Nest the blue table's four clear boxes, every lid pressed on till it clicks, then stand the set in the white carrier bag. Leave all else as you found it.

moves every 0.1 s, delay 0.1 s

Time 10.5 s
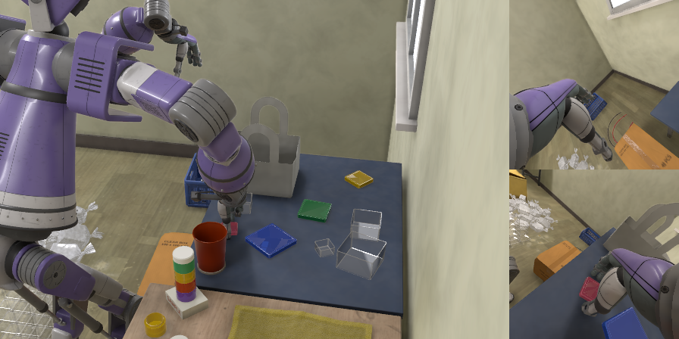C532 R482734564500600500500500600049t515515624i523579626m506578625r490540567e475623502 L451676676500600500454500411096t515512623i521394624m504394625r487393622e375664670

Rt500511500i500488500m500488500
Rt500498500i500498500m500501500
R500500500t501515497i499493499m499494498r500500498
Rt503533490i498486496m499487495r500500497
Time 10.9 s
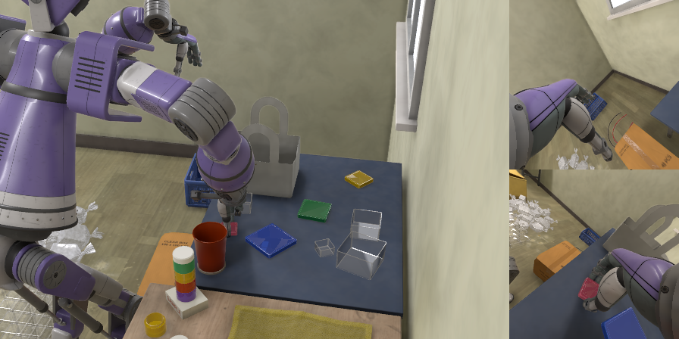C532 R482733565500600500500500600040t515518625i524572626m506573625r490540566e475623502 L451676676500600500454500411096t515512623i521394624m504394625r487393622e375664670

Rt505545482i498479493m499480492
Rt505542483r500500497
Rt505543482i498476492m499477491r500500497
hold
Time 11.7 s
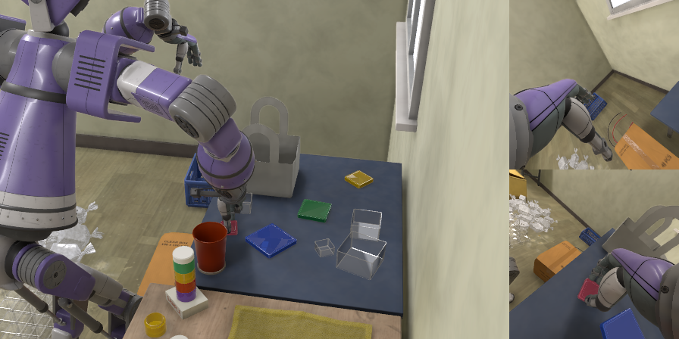C532 R482732565500600500500500600029t514524624i524567625m506568624r490540559e476622502 L451676676500600500454500411096t515512623i521394624m504394625r487393622e375664670

L500500500
Rr500501498
R500500500
hold
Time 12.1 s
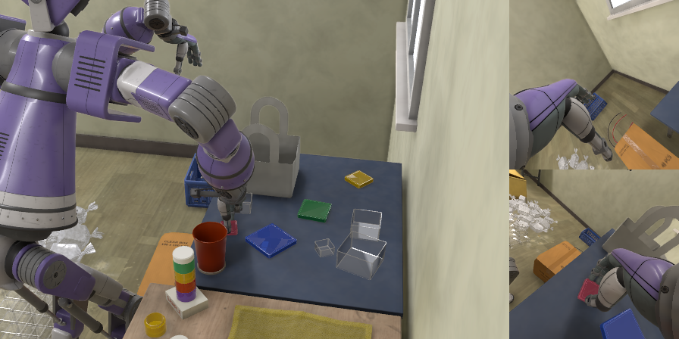C532 R482732565500600500500500600029t514524624i524567625m506568624r490542557e476622502 L451676676500600500454500411096t515512623i521394624m504394625r487393622e375664670

Rt507540482r500501499
hold
Rt505531489i498486496m500486495
Rt501511498i499495499m500495499
Rt500499500i500501500m500501500r500499501
Rt500499500i500501500
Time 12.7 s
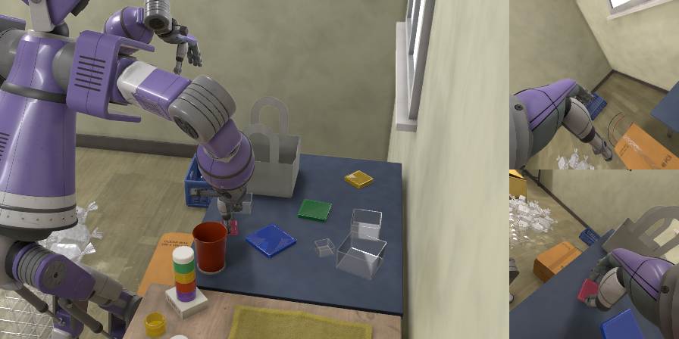C532 R482732565500600500500500600030t514523624i524567625m506568624r490543556e476622502 L451676676500600500454500411096t515512623i521394624m504394625r487393622e375664670

Rt500498500i500502500m500502500
Rt500498500i500502500m500502500
Rt500493500i500506500m500506500r500500501
Rt501487500i500512501m500512501r500499505
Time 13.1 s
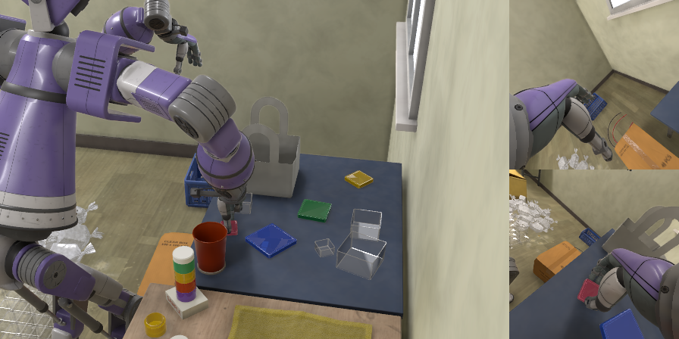C532 R482732565500600500500500600034t513522624i524570625m506571624r490542557e475622502 L451676676500600500454500411096t515512623i521394624m504394625r487393622e375664670

Rt502484500i500513501m500513501r500499505
Rt502487500i500508500m500508501r500499506
Rt502494500m500502500r500499505
Rt500502501
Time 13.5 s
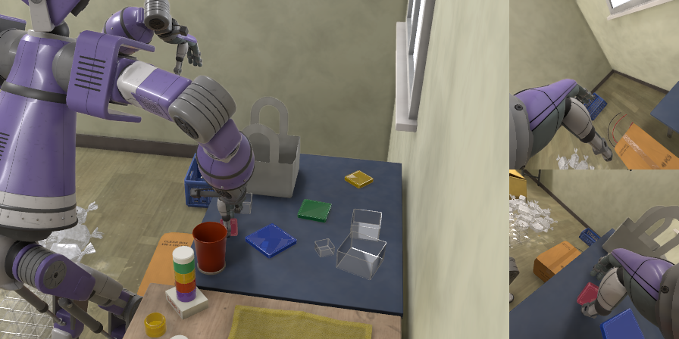C532 R482732565500600500500500600062t515506624i524583625m506584625r490540563e475622502 L451676676500600500454500411096t515512623i521394624m504394625r487393622e375664670

R500498500t500505501i499500500r500500502
R500489499
R500477499t500503500
R500468499
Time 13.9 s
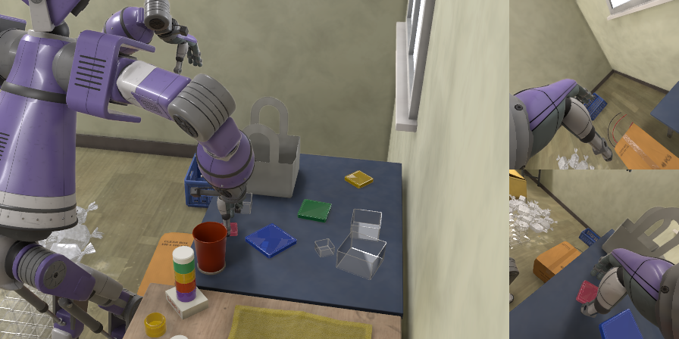C532 R482729565500600500500500600058t515510625i523583625m506583625r490540566e474617502 L451676676500600500454500411096t515512623i521394624m504394625r487393622e375664670

R500466499
R500485499
R500508500
R501512500
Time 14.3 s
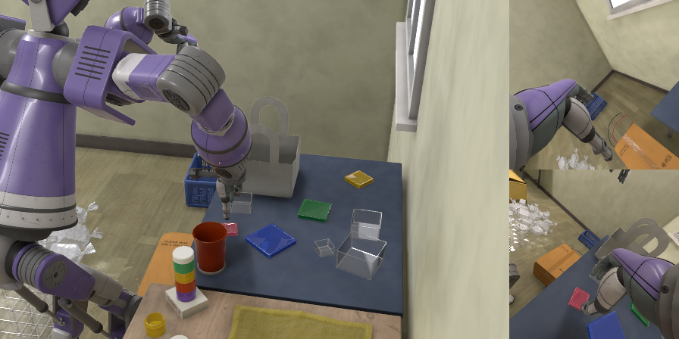C532 R482720564500600500500500600057t515511625i523583625m506583625r490540566e472611502 L451676676500600500454500411096t515512623i521394624m504394625r487393622e375664670

hold
hold
hold
R500508499501498500500
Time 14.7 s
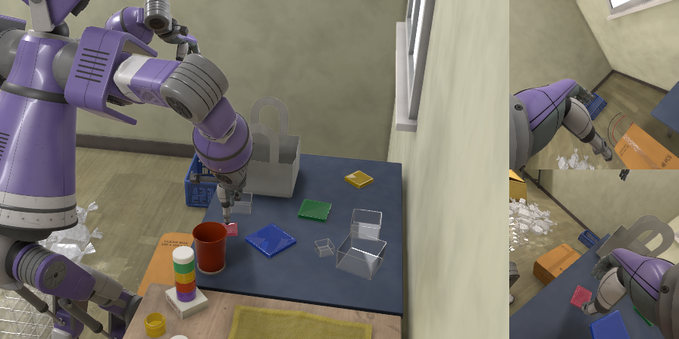C532 R482722564500600500500500600057t515511625i523583625m506583625r490540566e472612502 L451676676500600500454500411096t515512623i521394624m504394625r487393622e375664670

R500516499501496500500
R500520499500497500500
R499522499500498500500
R500519500
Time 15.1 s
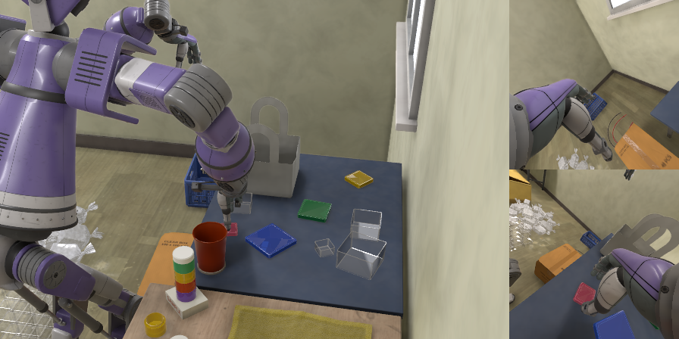C532 R482729564500600501496499600057t515511625i523583625m506583625r490540566e475620502 L451676676500600500454500411096t515512623i521394624m504394625r487393622e375664670

R500514500
R500509500
R500506500
hold
